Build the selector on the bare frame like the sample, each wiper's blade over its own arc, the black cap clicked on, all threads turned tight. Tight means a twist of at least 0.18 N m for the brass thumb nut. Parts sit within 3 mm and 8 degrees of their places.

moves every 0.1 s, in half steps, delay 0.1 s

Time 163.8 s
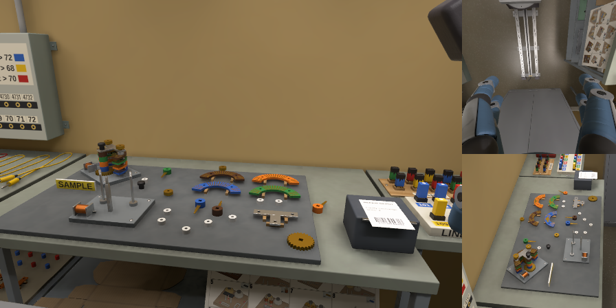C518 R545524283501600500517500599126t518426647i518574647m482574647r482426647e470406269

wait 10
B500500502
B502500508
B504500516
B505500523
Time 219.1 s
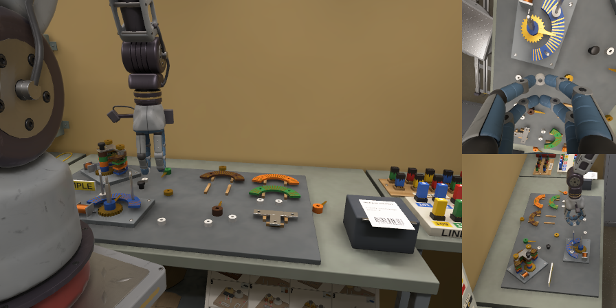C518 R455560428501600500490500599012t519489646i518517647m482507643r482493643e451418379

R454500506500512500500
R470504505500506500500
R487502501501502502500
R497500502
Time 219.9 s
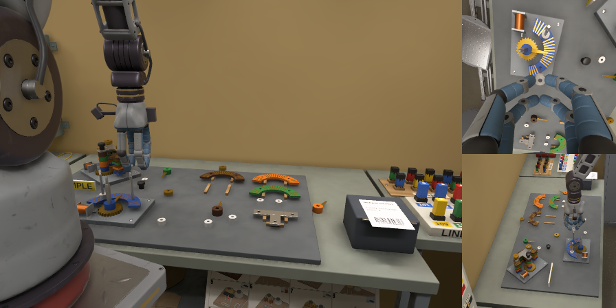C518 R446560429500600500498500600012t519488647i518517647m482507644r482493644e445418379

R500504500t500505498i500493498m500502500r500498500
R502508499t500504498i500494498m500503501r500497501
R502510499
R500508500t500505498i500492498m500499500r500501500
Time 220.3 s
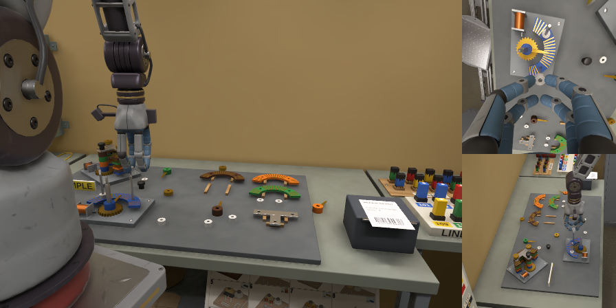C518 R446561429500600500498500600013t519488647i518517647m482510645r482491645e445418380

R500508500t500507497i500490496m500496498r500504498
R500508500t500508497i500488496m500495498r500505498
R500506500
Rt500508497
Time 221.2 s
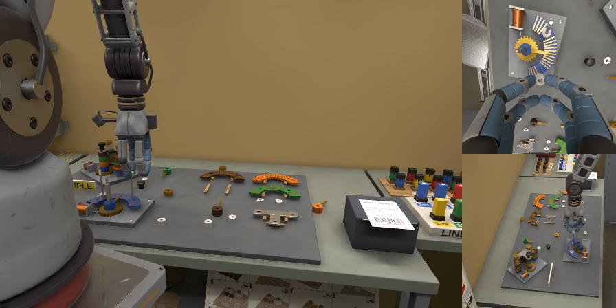C518 R446567429500600500498500600012t519488647i518517647m482507644r482493644e445421384

R500544500t500505498i500492498m500502501r500498501
R500546500t500504498i500494498m500503501r500497501
R500544500t500503498i500495498m500504500r500497501
R500536500t500503499i500495499m500503501r500497501
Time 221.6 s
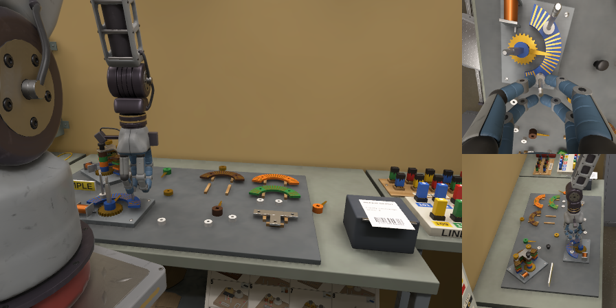C518 R446575429500600500498500600013t519488647i518517647m482509645r482491645e445426389

R500526500t500502499i500497499
Rt500501500i500499500m500499500r500501500
Rt500501500i500500499
R500500500t500499500i500501500r500501499
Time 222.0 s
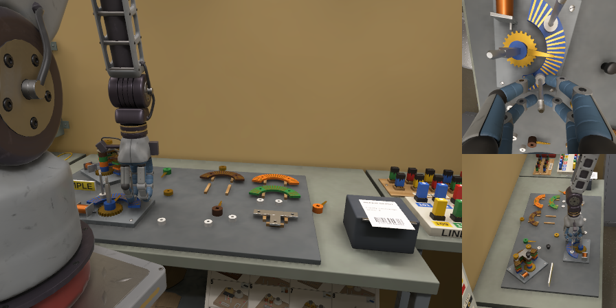C518 R446580429500600500498500600014t519488647i518518647m482511645r482490645e445430393

Ri500501500m500501500r500499500
Rt500499500i500501500r500498500
Rt500497500i500503500m500503500r500496500
Rt500493500i500506500m500507501r500493501
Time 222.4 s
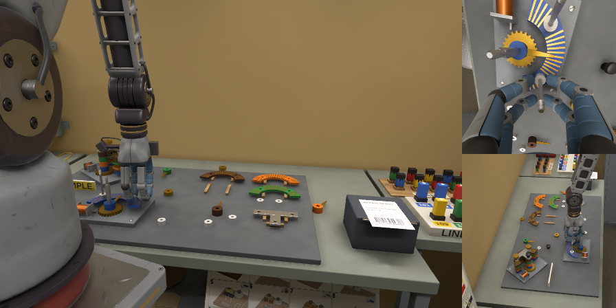C518 R446580429500600500498500600017t519486647i518519647m482511645r482489645e445430393

Ri500504500m500507501r500493501
Ri500501499m500506501r500494501
Rr500496501
Ri500499500
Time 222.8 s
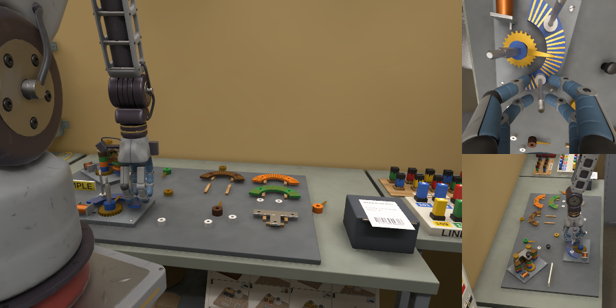C518 R446580429500600500498500600027t519480647i518523647m482519646r482482646e445430393

Ri500499500
Ri500498500m500501500
Rr500499500
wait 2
R499500503
R500494504t500499499i500501500m500502500r500498500
R500464504t500495499i500505500m500505500r500495500
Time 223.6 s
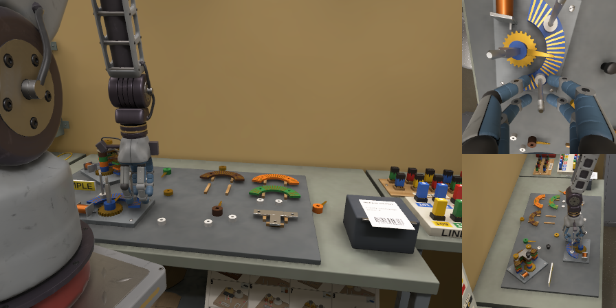C518 R446580430500600500498500600025t519480647i518521646m482520646r482480646e445430393

R499430503t500492500i500508500m500508500r500492500
R500410500
R504412502
R518438510
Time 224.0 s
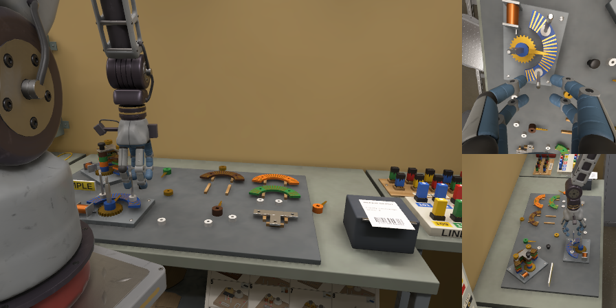C518 R446567430500600500498500600038t519473647i518527647m482527646r482473646e445422384

R537472521499502498500
R565500534499504498500
R587516547500506500500
R601526554500506500500
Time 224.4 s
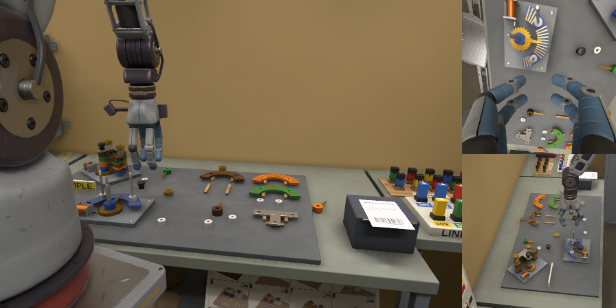C518 R457559436500600500500500600041t519472647i518529647m482528646r482471646e452421383

R606526558500506500500
R610526560500506500500
R612528559500508500500
R610528557502508499500
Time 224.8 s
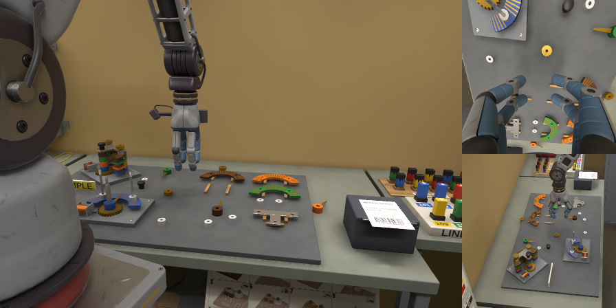C518 R477564447500600500504500600041t519472647i518529647m482528646r482471646e463428390

R610528557502506499500
R610526560502506499500
R610528560502508499500
R609526559501508497500
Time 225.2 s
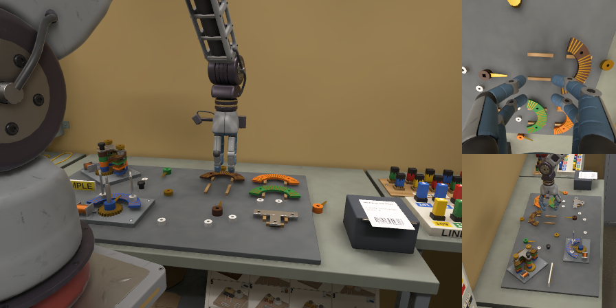C518 R502570459499600500509500600041t519472647i518529647m482528646r482471646e477442397

R609526559499506498500
R601524554502506499500
R591524549502506499500
R569516537
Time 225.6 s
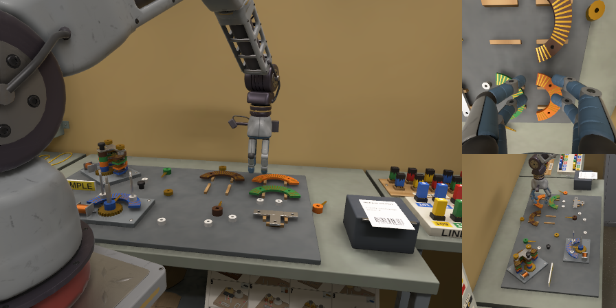C518 R528576473500600500515501599041t519472647i518529647m482528646r482471646e492465404

R547512525
R523504514
R510504508
R504500502
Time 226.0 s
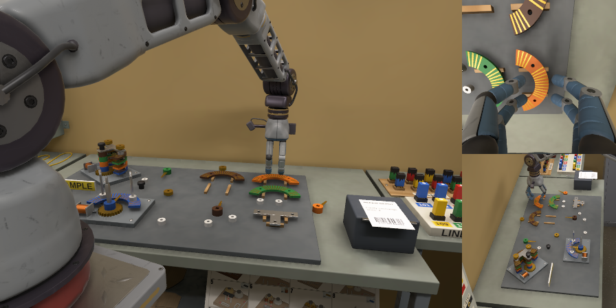C518 R536578477500600499516501599041t519472647i518529647m482528646r482471646e495472405

hold
hold
hold
R500528500
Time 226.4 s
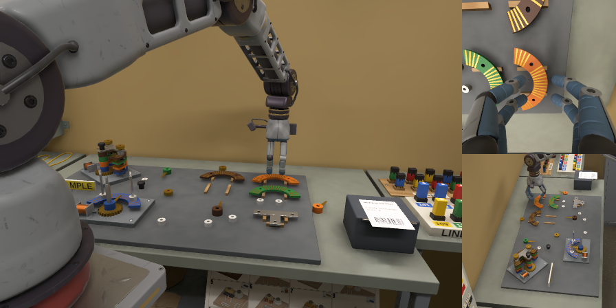C518 R537578478500600500516500599041t519472647i518529647m482528646r482471646e495472405

R500552500t500502500i500498500m500499500r500501500
R502542499t500505500i500495500m500495500r500505500
Rt500505500i500492500m500492500r500508500
R500500500t500505500i500495500m500495500r500505500
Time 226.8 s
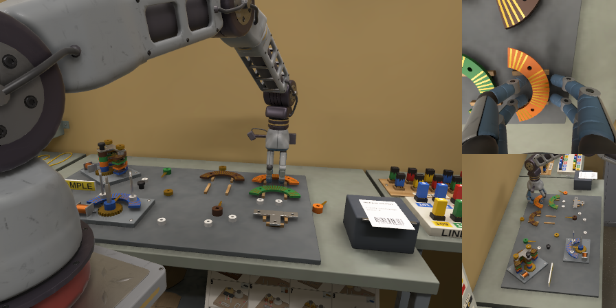C518 R537586477500600500516500599032t519476647i518524647m482524646r482475646e496477406

Rt500505500i500495500m500495500r500505500
Rt500502500i500499500m500499500r500505500
Rt500504498i500493498m500493498r500507498
Rt500509496i500485495m500485495r500514495
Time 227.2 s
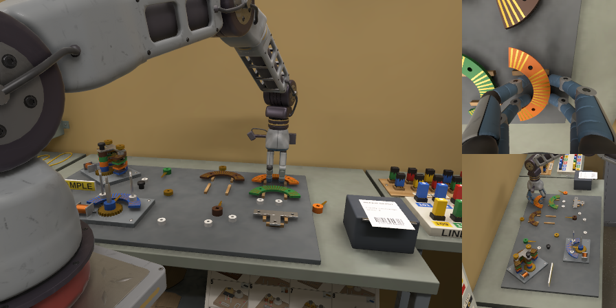C518 R537586477500600500516500599028t518478647i518522647m482522647r482479647e496477406

Rt500514495i500479492m500479492r500519492
hold
Rr500518493
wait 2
R500474500
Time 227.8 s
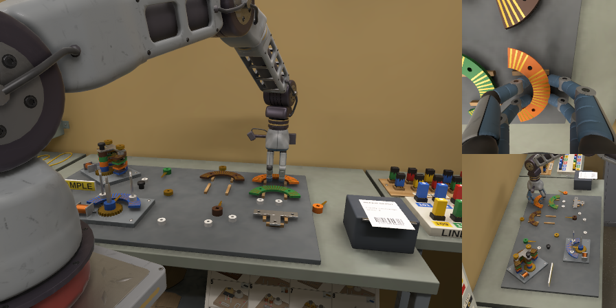C518 R537586477500600500516500599025t518480646i518520646m482521646r482480646e496477406

R497452499
R480448491
R459460484
R430466472
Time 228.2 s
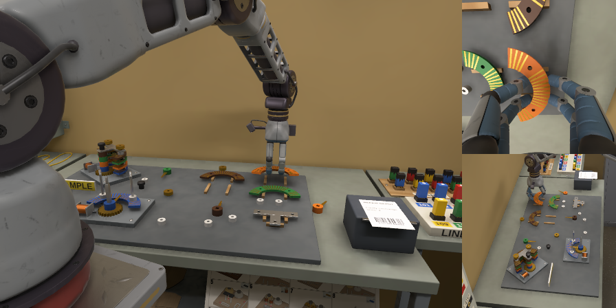C518 R535578477500600500516500599025t518480646i518520646m482521646r482480646e494470405

R407474462
R392474453
R386474452
R383472451
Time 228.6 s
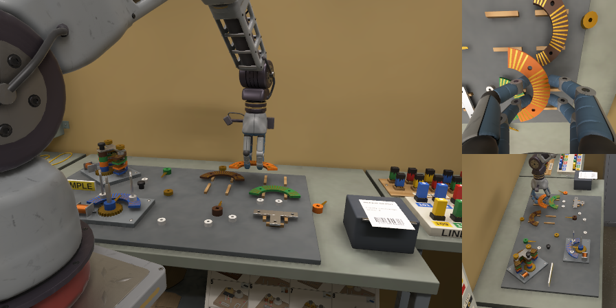C518 R513571468501600500516500599025t518480646i518520646m482521646r482480646e480448400

R382474450
R382474450
R383474451498502501500
R383472451
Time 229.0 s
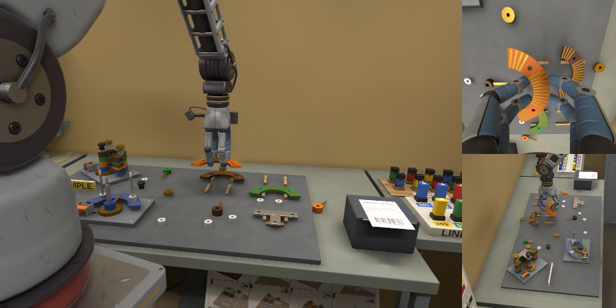C518 R487566457501600500516500599025t518480646i518520646m482521646r482480646e466434394

R383472451
R383474451
R383478451
R382482450
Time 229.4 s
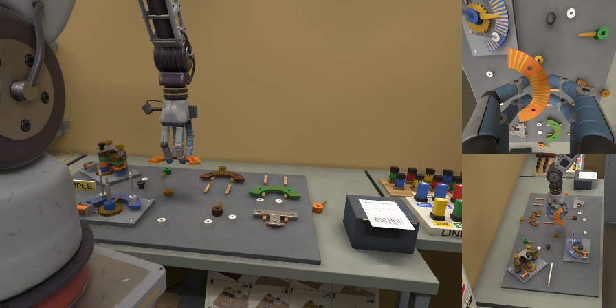C518 R465561448501600500517500599025t518480646i518520646m482521646r482480646e455426388

R386486452
R401492457500502500500
R419502466
R448514479
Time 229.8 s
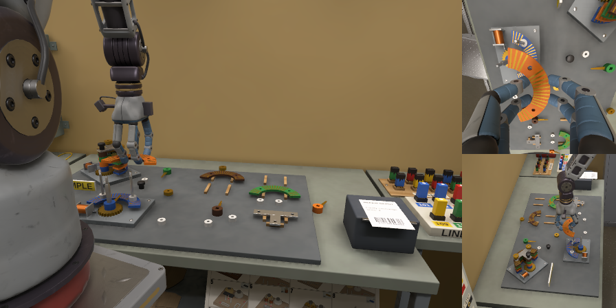C518 R440558438501600500517500599025t518480646i518520646m482521646r482480646e442419381

R472524490
R488520496
R494510499
hold
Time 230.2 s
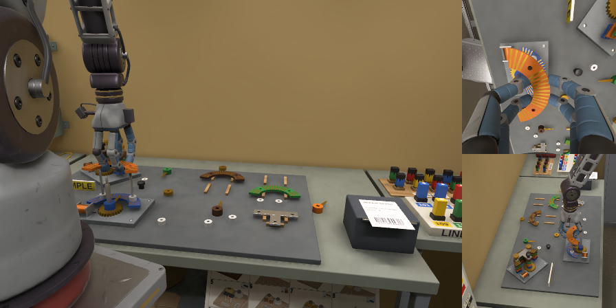C518 R432561435501600500517500598025t518480646i518520646m482521646r482480646e437421382

R500500500
hold
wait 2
R500504500
R502508499500498500500
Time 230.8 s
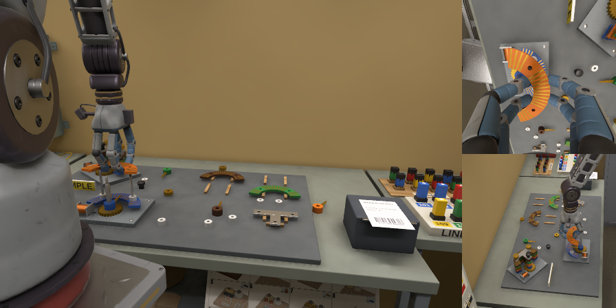C518 R432562434500600500517500598025t518480646i518520646m482521646r482480646e437421383

R502510499
R500508500
R500508500
R500508500
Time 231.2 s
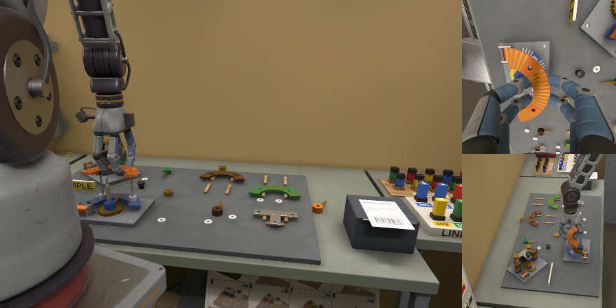C518 R432564434500600500517500599025t518480646i518520646m482521646r482480646e437422384

hold
hold
hold
R500516500
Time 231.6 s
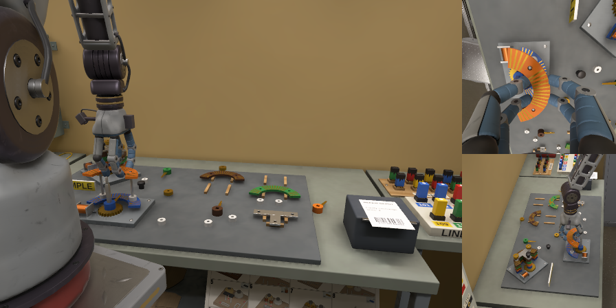C518 R432565434500600500517500599025t518480646i518520646m482521646r482480646e437422385

R500530500
R500540500
R499540498
R500542500
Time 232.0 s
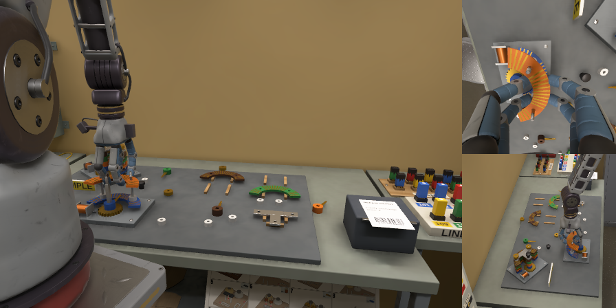C518 R432572434500600500517500599025t518480646i518520646m482521646r482480646e437427390

R500538500
R500530500
R500520500t501509497i499485495m499485495r499513496
R500510500t500503499i500495499m500495499r500505499
